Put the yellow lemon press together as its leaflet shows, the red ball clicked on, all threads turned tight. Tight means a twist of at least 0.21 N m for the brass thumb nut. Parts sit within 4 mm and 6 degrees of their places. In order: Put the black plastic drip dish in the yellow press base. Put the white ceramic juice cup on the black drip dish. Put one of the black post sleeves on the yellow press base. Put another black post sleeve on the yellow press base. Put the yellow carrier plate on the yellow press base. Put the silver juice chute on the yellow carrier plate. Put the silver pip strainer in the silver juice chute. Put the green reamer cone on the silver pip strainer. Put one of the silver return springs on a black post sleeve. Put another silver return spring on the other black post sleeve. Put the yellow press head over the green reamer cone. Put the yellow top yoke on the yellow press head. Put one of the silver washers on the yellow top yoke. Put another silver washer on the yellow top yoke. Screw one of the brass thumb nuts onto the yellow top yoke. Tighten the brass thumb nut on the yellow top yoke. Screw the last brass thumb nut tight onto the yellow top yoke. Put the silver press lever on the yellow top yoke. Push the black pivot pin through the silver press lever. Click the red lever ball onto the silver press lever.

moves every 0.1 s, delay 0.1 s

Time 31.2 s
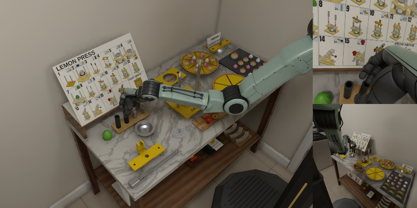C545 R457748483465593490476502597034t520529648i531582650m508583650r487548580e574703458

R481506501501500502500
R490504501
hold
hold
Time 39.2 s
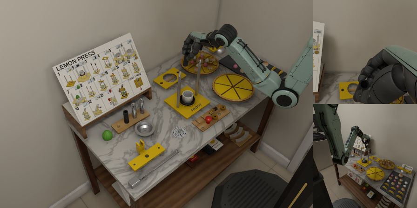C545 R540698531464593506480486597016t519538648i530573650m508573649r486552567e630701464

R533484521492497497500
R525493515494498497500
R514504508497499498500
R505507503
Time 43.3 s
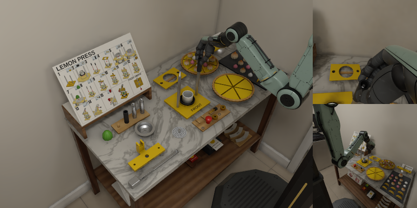C545 R554721539470595493476500597016t520538648i530573650m508573649r486552567e639702459

R500538500
R500538500
R500538500
R501538500
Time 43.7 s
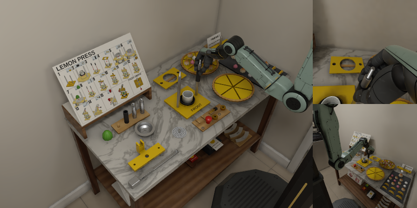C545 R554736539469595493476500597016t520538648i530573649m508573649r486552567e642702456

R501538500
R500536500
R500530500t500516495m500494498
R500522500
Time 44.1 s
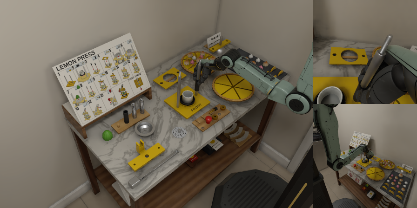C545 R554752539469595493476500597016t520538648i530573649m508573649r486552567e644702454

R500514500
R500508500
hold
hold
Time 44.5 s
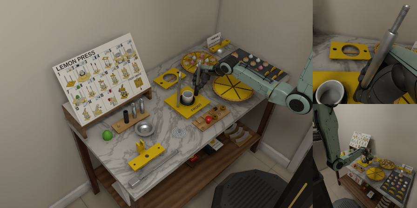C545 R554758539469595493477499597016t519538648i530573649m508574650r486552567e644702454

hold
R500500501500499500500t501508498i499496499m500497499
Rt500499500i500499500m500499500
Ri500501500m500501500
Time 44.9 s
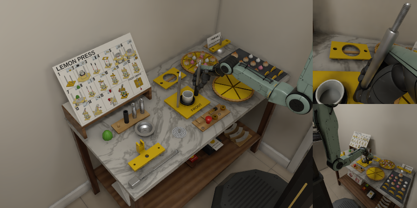C545 R554758539469595493476499597017t519537648i530573650m508574650r486552567e644702454

hold
Rt500500499i500501500m500502500
Ri500502500m500502500
Rt500496500i500506500m500505500r500500501
Rt500491500i500509500m500508500r500498505
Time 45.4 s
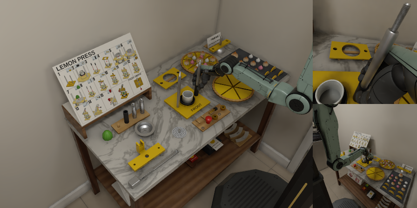C545 R554758539469595493476499597021t519535648i530575650m508576650r486552567e644702454

Rr501497508
Rt500496500r501497508
Rr500499506
Rt501501501r500500504
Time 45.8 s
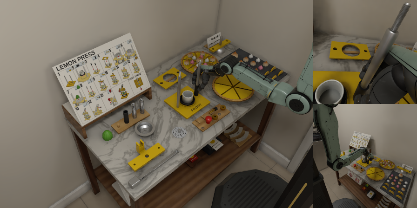C545 R554758540469595493476499597037t519528648i530584650m508584650r487548576e644702454

Rr500500503
hold
hold
R506497501
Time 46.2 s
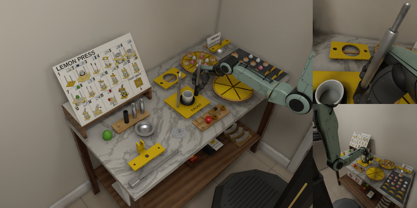C545 R554758540469595493476499597036t520528649i530584650m508584650r487548579e644702454

R513492503
R518483504
R518473505499499500500t500501500i500499500m500499500
R506462503497496499500
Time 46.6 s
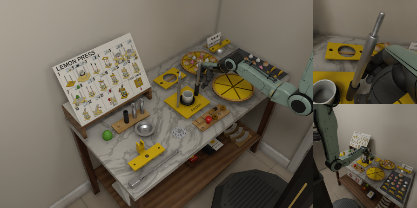C545 R561750541469595492475500597036t520529649i530584650m508584650r487548579e646702452

R491454500496494499500
R483449499495493499500
R480450498495493498500
R474453496495492498500
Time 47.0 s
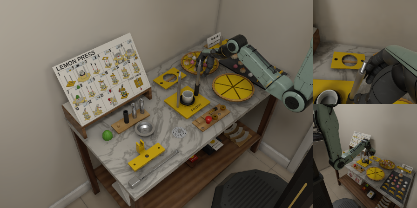C545 R555730540471595484467506594034t520529649i530583650m508583650r487548579e639702460

R468459492496490499500
R459469488497488500500
R453479485498487500500
R450490483499486501500
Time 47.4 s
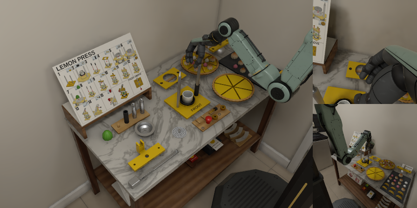C545 R536715534476594475449510586034t520529649i530583650m508583650r487548579e626700472

R449499482500486502500
R450507481501487502500
R451511480501488502500
R452514480502488503500
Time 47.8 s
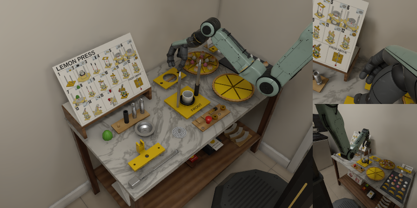C545 R517718527480594472435509575034t520529649i530583650m508583650r487548579e615697476

R453516479502487503500
R454519478502487504500
R455520477502487505500
R457521475503487505500
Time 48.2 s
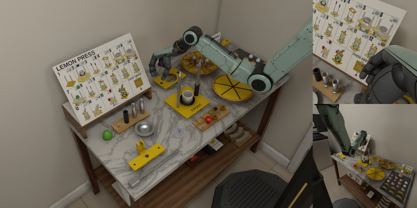C545 R497726518482594471421504561034t520529649i530583650m508583650r487548579e606693477

R458522475503487505500
R460524474503487505500
R461525473503487505500
R463526473503487506500
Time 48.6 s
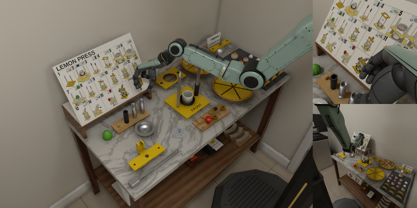C545 R479736506483594471410497543034t520529649i530583650m508583650r487548579e596689478

R465525473502487506500
R469524474502488506500
R473522477503489505500
R480518482502492504500
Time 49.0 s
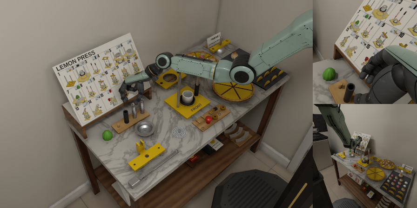C545 R464747494482594471403488523034t520529649i530583650m508583650r487548579e584681479

R487512489501495503500
R494506494
R499502498500499501500
hold
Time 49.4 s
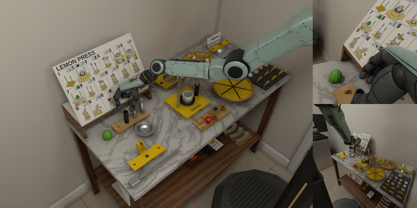C545 R461750492481594470403486520034t520529649i530583650m508583650r487548579e580678479

hold
R499504500
R499510500
R499515500
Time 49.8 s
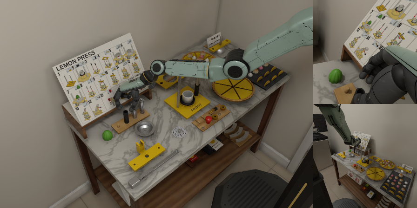C545 R461752492481594470403486519034t520529649i530583650m508583650r487548579e579677480

R500517501
R500515501501500501500
R500511501
R500506500
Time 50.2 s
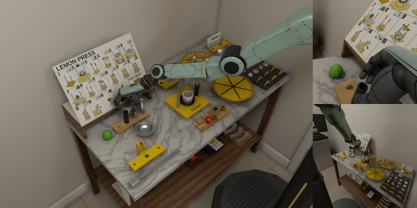C545 R461758492480594471403485519034t520529649i530583650m508583650r487548579e575673481

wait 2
Rt500502500i500499500m500499500
Rt500506500i500496500m500495500
Rt500509500i500492500m500492500
Rt500511500i500490500m500490500
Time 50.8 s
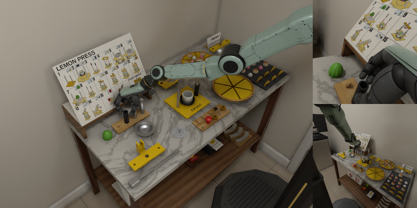C545 R461759492480594471403485519025t520535649i530579650m508578650r487548579e574673481

Rt500505500i500496500m500495500
Rt500501499i501500500m500499500
Rt500508497i500498499m500498498r500500499
Rt501515495i499494498m500494497r500500496
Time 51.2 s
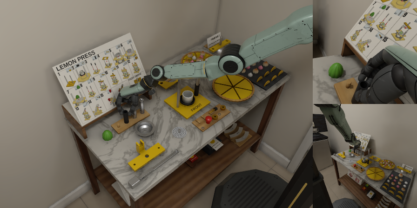C545 R461759492480594471403485519019t520537649i531576650m508574650r487548579e574673481

Rt501516495i499493498m500493497
Rr500500496
Ri499493498r500500497
Rm499492497r500500497
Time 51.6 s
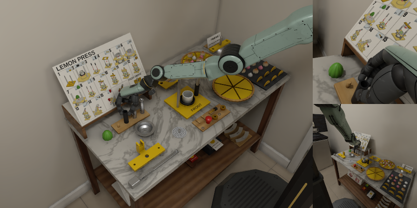C545 R461759492480594471403485519016t520539648i531575650m508574650r487548575e574673481

R500500500r500501497
hold
Rt501515496i499492498r500501497
R500499500t501516496r500501497
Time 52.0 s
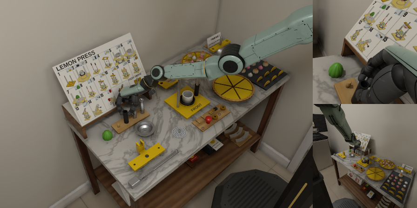C545 R461759492480594471403485519016t520539648i531575650m508574649r487549571e574673481

R500493500t501516495m500492497r500501497
R501486500r500501498
R501475500
R502468500i498492497r500501499
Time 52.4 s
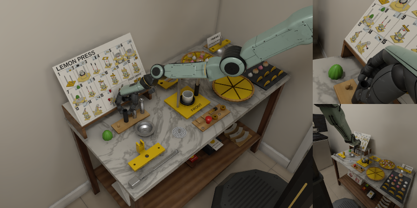C545 R461754492480594471403485519015t520540648i531575650m508574650r487550568e579677479

R507468500
R514472500
R519474501500500501500
R525477502500501502500
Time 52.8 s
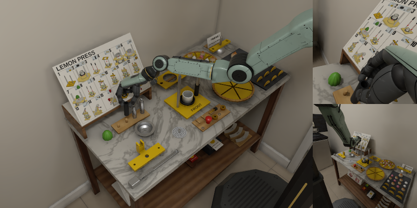C545 R465741492479594472403485520015t520539648i531574649m508574650r487551567e588684477

R531480502499501502500
R535480503499501502500
R538476507500502501500
R540473511500503500500
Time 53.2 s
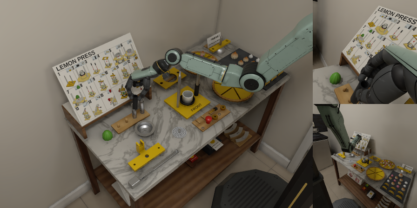C545 R479731494475593473404481522015t520539648i531574649m508574650r487551567e603693473

R540471514500503500500
R540470516500504499500
R539470518501505498500
R539469519501505498500
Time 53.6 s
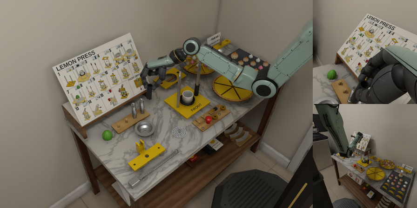C545 R496718500473593475406481528015t520539648i531574649m508574650r487551567e615697471

R538469519500505498500
R537469520500505498500
R537469520501506497500
R536469520501506497500
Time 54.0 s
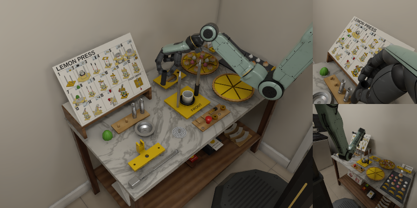C545 R513704508473594479409482536015t520539648i531574649m508574650r487551567e620699472

R533472518500505498500
R527480515500503498500
R517495510500502498500
R507504505
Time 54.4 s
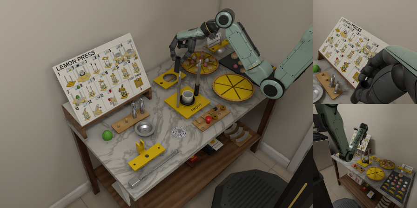C545 R527694516473595482411483543015t520539648i531574649m508574650r487551567e622699473

R502505502
hold
hold
hold
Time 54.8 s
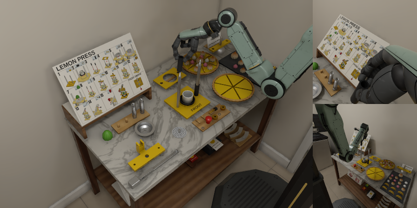C545 R528695516474595481411484543015t520539648i531574649m508574650r487551567e623699473

R500500500501500499500
R499500500501500497500
R499500500501500497500
R500501500501500497500
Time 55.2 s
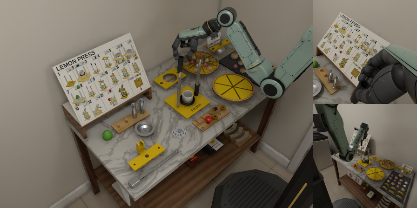C545 R528695516477596483411486543015t520539648i531574649m508574650r487551567e621699474

R500502500
R500504500500500499500
R500505500
R500505500
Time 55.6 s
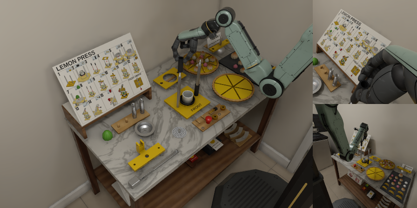C545 R528697517479596483411488543015t520539648i531574649m508574650r487551567e621699474

R500506500
R500506500
R500505500
R500505500
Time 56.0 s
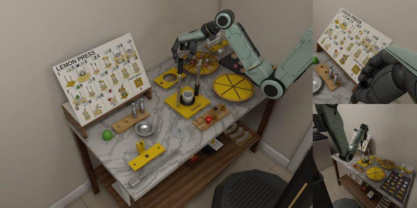C545 R528700517479596483411488543015t520539648i531574649m508574650r487551567e622699473

R500505500
R500505500
R501506500
R501506500
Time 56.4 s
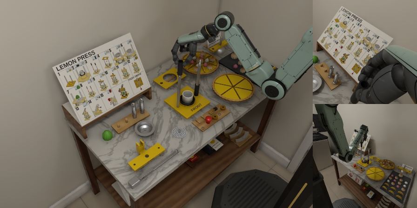C545 R528702517479596483411488543015t520539648i531574649m508574650r487551567e623699472

R500505500
R500505500
R500505500
R500504500
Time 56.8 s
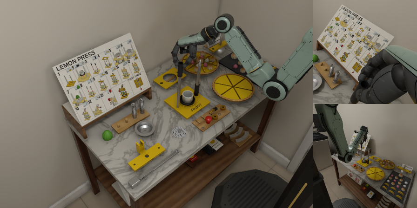C545 R528704517479596483411488543015t520539648i531574649m508574650r487551567e625700471

R500504500
R500504500
R500503500
hold
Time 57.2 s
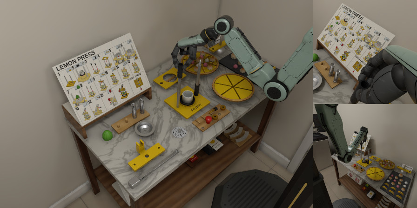C545 R528706517479596483411488543015t520539648i531574649m508574650r487551567e625700470

hold
R500507500
R500515500
R500525500
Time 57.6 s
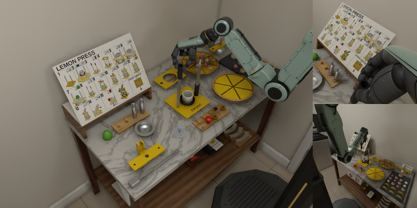C545 R528709517479596483411488543015t520539648i531574649m508574650r487551567e626700469

R500532500
R501537500
R501538500
R500538500
